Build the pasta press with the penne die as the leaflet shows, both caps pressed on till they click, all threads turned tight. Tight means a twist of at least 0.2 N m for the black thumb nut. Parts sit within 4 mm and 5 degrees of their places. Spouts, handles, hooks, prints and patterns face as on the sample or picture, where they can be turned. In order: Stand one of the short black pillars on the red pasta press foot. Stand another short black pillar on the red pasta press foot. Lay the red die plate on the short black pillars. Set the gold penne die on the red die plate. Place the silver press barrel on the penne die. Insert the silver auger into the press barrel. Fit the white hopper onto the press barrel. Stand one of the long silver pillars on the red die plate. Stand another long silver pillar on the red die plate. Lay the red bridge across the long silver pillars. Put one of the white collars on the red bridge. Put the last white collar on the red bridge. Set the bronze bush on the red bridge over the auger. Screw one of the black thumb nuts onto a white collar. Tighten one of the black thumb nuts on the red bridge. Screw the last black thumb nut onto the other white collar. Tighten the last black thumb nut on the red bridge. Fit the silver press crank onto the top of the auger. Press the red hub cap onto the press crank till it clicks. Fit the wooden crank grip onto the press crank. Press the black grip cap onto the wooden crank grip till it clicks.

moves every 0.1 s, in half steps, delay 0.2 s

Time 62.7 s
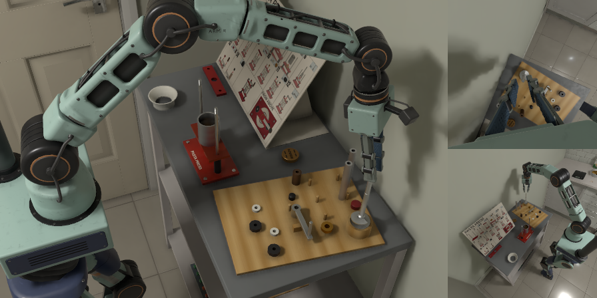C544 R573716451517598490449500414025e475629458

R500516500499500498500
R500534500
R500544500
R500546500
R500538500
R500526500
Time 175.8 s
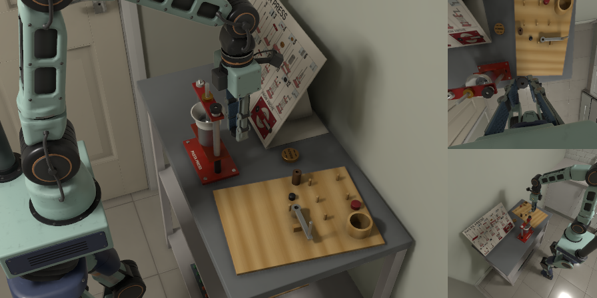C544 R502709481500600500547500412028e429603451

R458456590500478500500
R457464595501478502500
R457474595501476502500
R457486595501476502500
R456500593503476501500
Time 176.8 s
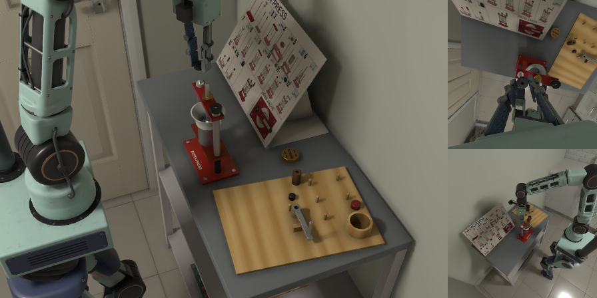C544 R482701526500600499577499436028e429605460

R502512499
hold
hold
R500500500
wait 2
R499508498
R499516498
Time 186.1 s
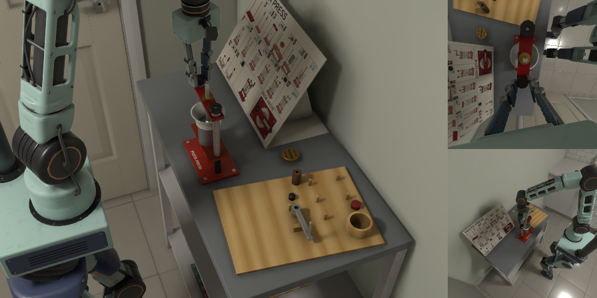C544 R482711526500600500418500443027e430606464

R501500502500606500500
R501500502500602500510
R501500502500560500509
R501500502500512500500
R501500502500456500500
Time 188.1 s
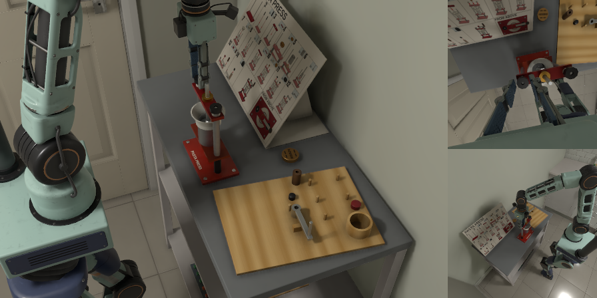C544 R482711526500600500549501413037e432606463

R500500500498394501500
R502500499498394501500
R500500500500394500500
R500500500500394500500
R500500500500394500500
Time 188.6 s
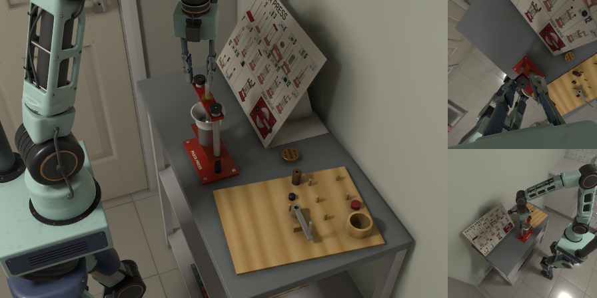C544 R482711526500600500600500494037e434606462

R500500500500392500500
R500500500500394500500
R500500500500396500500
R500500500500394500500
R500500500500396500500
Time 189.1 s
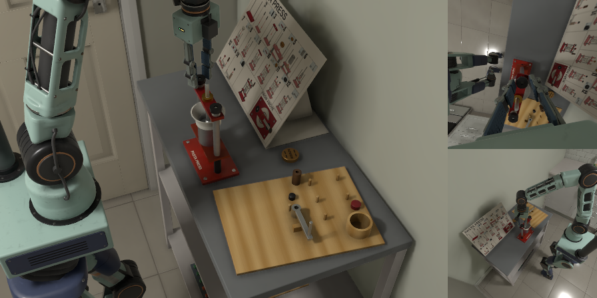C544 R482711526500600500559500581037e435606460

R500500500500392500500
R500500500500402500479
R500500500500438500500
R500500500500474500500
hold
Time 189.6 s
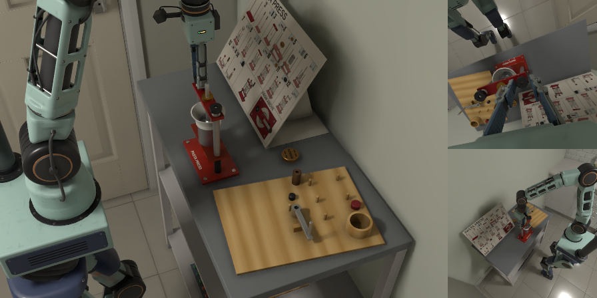C544 R482711526500600500465500594036e437606459

hold
hold
hold
R500500500500544500500
R500500500500590500500
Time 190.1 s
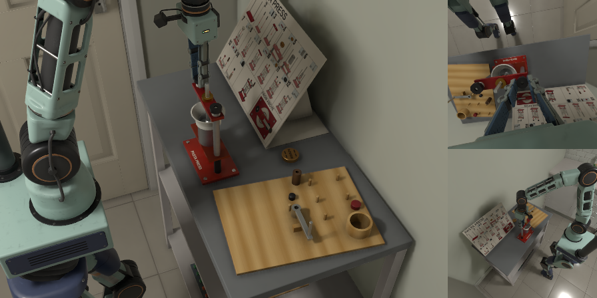C544 R482711526500600500455500589027e438607458

R500500500500606500500
R498500501500606500500
R499500503500606500500
R499500503500608500500
R499500503500608500500
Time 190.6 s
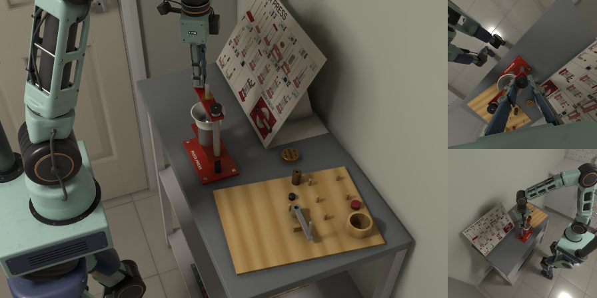C544 R482711526500600500525500597027e436606460

R499500503500606500500
R499500503500604500500
R499500503500606500500
R499500503500606500500
R499500503500608500500
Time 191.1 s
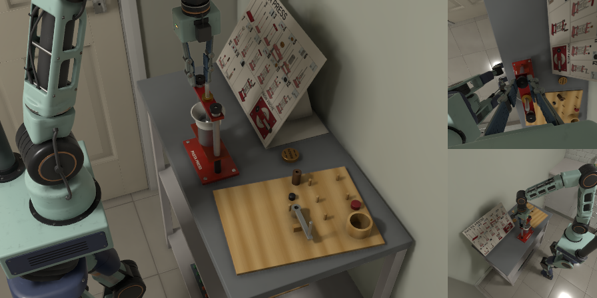C544 R482711526500600500595500530027e434606461

R501500502500606500500
R501500502500608500500
R501500502500608500500
R501500502502606499500
R501500502500606500500
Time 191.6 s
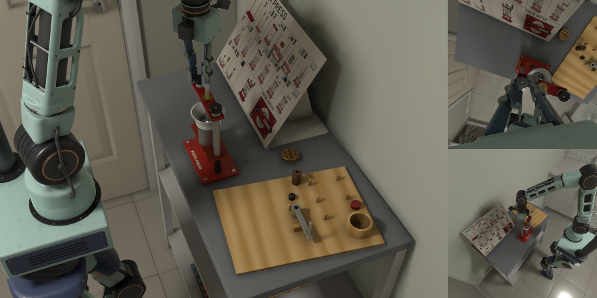C544 R482711526499600500576500435027e432606463

R501500502500608500500
R501500502499608498500
R501500502499606498500
R501500502500606500500
R501500502500606500500
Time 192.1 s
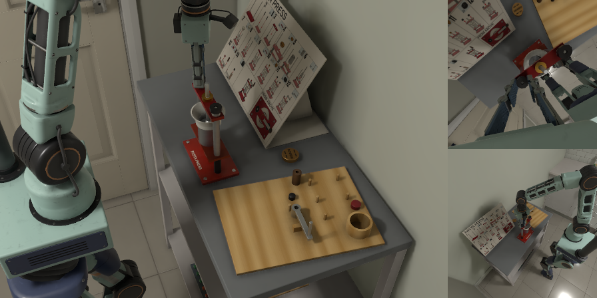C544 R482711526499600500486500401027e431606464

R501500502499606498500
R501500502499608498500
R501500502500606500500
R500500500500606500500
R500500500500606500500
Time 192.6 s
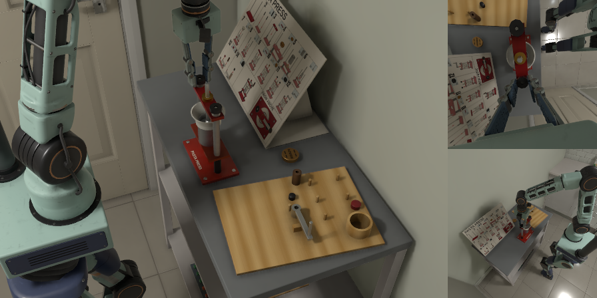C544 R482711526500600500409500459027e430606465

R500500500500600500510
R500500500500558500500
R500500500500510500500
R500500500500456500500
R500498500500416500500
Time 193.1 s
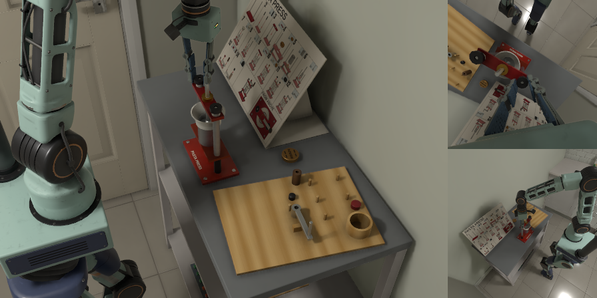C544 R482712526500600500409500542032e428606466

R500500500500398500500
R500502500500394500500
R500502500500394500500
R500500500500394500500
R500500500500396500500
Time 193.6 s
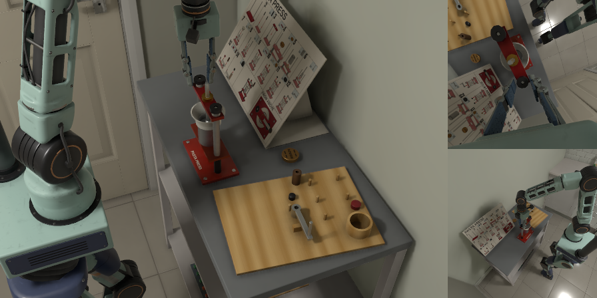C544 R482712526500600500404500471037e429606465

R500500500499394498500
R500500500500394500500
R500500500500394500500
R500500500500394500500
R500500500500392500500
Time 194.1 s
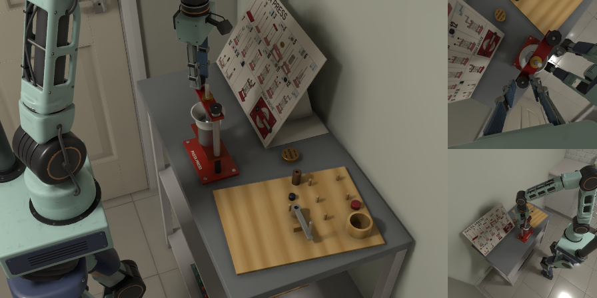C544 R482712526500600500472500404037e431606464

R502500499500392500500
R500500500500394500500
R500500500500396500500
R500500500499394498500
R500500500499394498500
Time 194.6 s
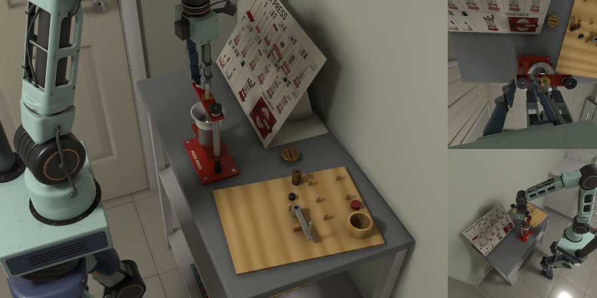C544 R482712526500600500566501425037e432606463

R500500500498394501500
R500500500498392501500
R500500500500394500500
R499500498500394500500
R500500500500394500500
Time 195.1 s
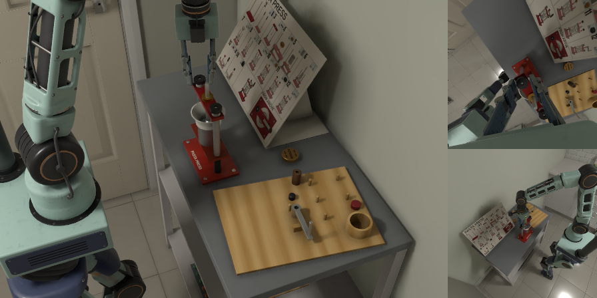C544 R482712526500600500599500516037e434606462

R500500500500394500500
R500500500500394500500e512502490
R500500500500394500500
R502500499500396500500
R500500500500394500500
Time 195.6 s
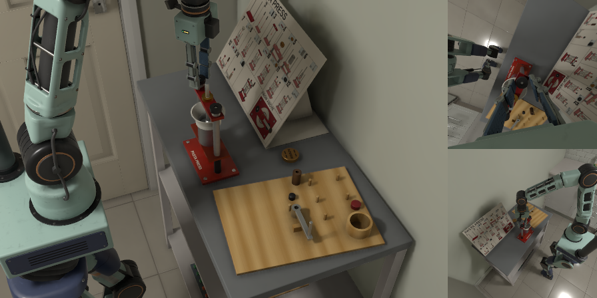C544 R482712526500600500539500592037e436606460

R498500501500402500479
R500500500500436500500
R500500500500474500500
R500500500500494500500
hold
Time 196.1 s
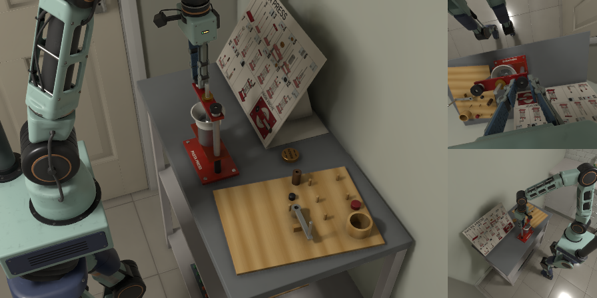C544 R482712526500600500455500590027e438607458

hold
R500500500500546500500
R500500500500590500500
R500500500500606500500
R499500503500608500500
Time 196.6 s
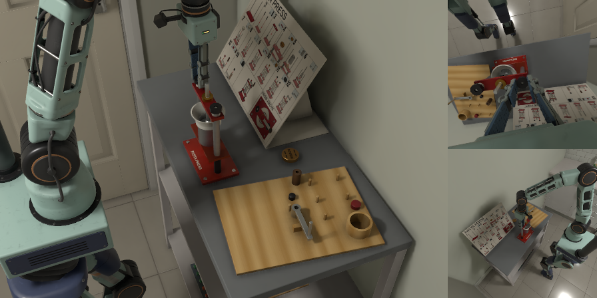C544 R482712526500600500465500594026e438607458

R499500503500608500500
R499500503500606500500
R499500503500606500500
R499500503500606500500
R499500503500606500500
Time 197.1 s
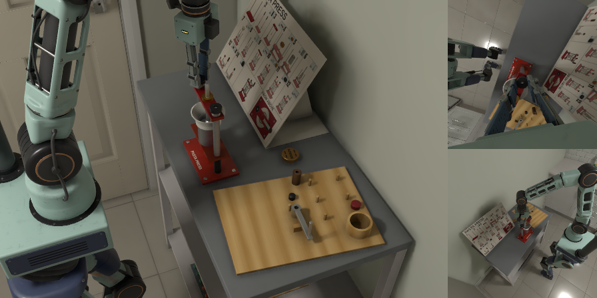C544 R482712526500600500560500580026e436606460

R499500503500606500500
R499500503500608500500
R501500502500606500500
R501500502500604500500
R501500502500606500500
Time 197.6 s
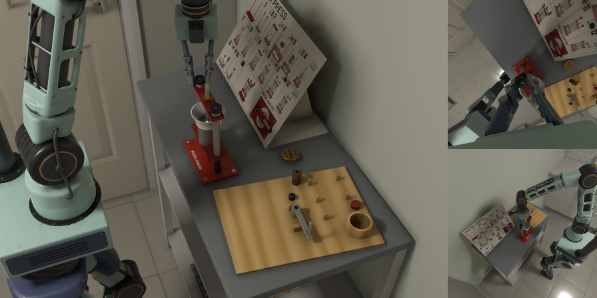C544 R482712526499600500600501491026e434606462

R501500502500606500500
R501500502500608500500
R501500502499606498500
R501500502499602498500
R500500500500482500500
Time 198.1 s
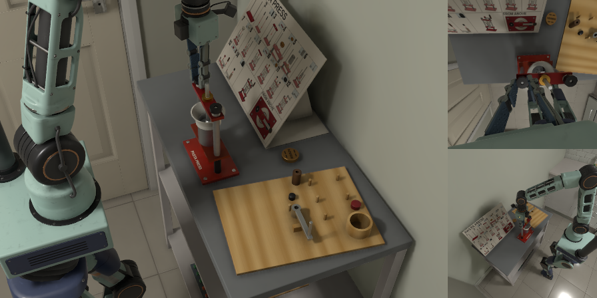C544 R482712526499600500546500411026e432606463

hold
hold
hold
hold
R500500500500524500500
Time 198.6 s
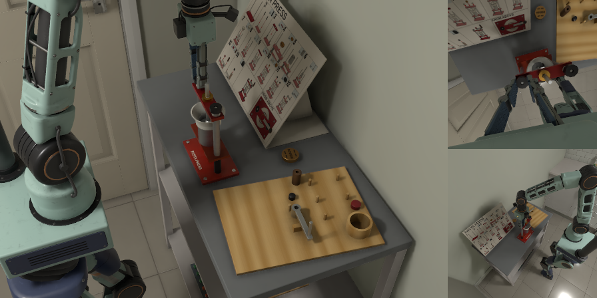C544 R482712526499600500535500406026e432606463

R500500500500544500500
R500500500500536500500
hold
hold
R500500500500504500513
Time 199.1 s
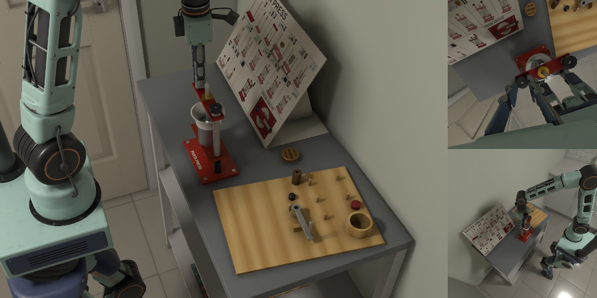C544 R482712526499600500517500401026e432606463

hold
hold
hold
hold
hold
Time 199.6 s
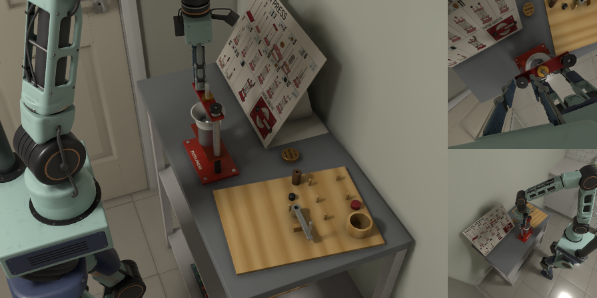C544 R482712526499600500514500401039e432606463

R500480500
R502456499500500500482
R506434491500504500500
R516426480500508500500
R530446466500520500500
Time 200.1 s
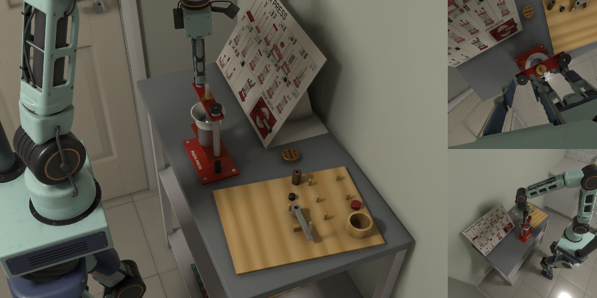C544 R482705526499600500514500401036e430605462

R542476451498532501500
R550500441498538501500
R553512439500538500500
R554526436500538500500
R555538435500538500500
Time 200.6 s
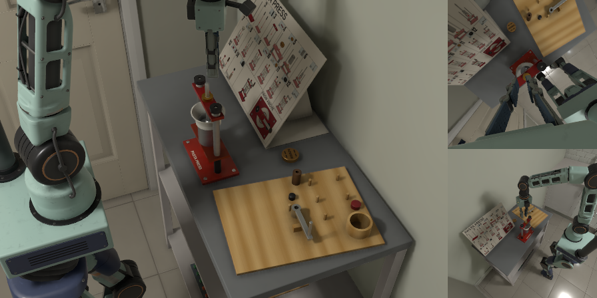C544 R492697514499600500489500401021e428604458

R555546438499538498500
R551550440499538498500
R552558437500538500500
R554562436500538500500
R554564436499538498500
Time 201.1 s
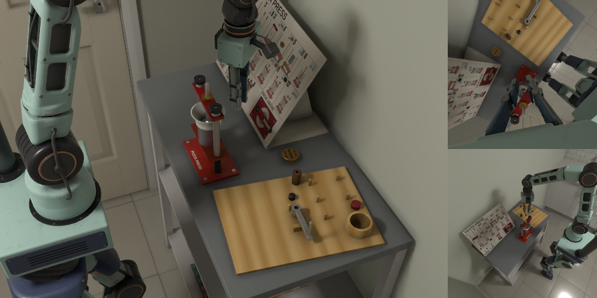C544 R506708496499600500454500411021e434605457

R553564439499536498500
R551562440499536498500
R553564439499538498500
R553562439499538498500
R552562437500538500500
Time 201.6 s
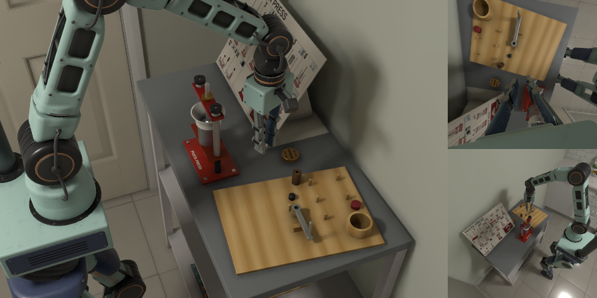C544 R521726479499600500426500433021e447610459

R554564436500538500500
R553564439499536498500
R544556447499534498500
R535546458501530497500
R523536473501518497500
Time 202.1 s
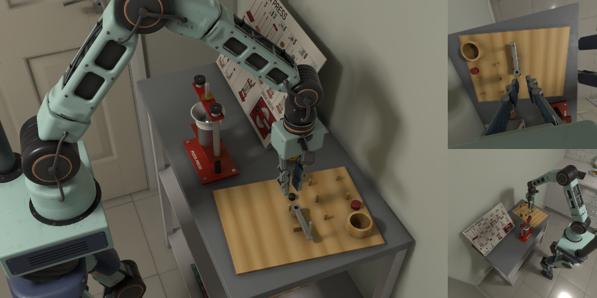C544 R535743462499600500407499463021e464619459

R515530483
R507518493
R503510498499500498500
R500504500
hold
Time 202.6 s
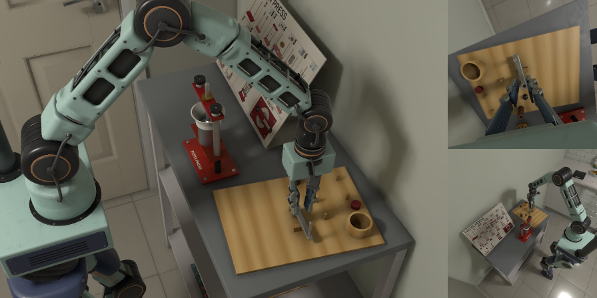C544 R540751456499600501403500474021e471626458

hold
R500514500
R500530500500502500500
R500534500
R500526500
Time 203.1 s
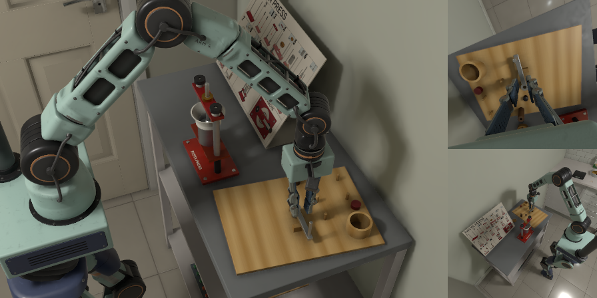C544 R540754456500600500403500474021e472626458

R498514501
hold
hold
R500500500500500500479
hold
hold
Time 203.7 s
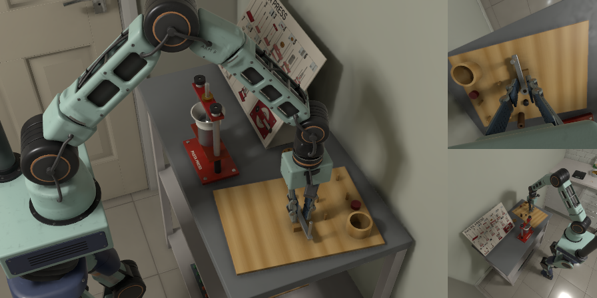C544 R540758456500600500403500475021e475629459

hold
hold
hold
hold
hold
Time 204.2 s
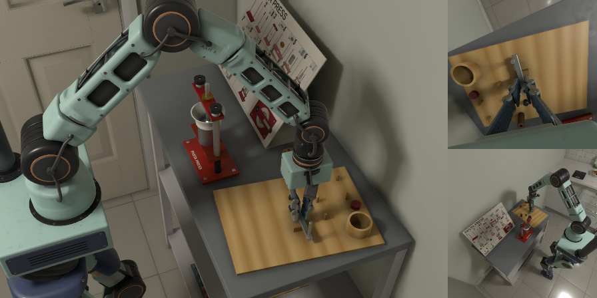C544 R540758456500600500403500475012e475629459

R500480500
R500458500
R495432503
R488416510
R473412528498498501500
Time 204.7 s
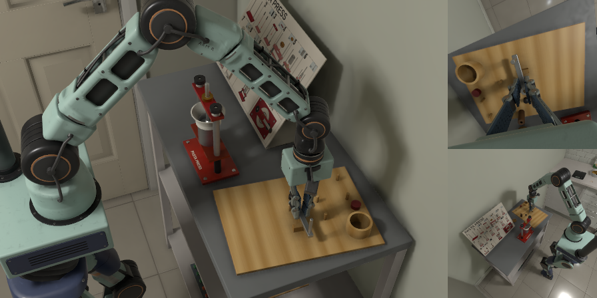C544 R540754456500600500403500475012e472627459

R457420540
R449428550499498503500
R444430553501496502500
R444432556501496502500
R444434556
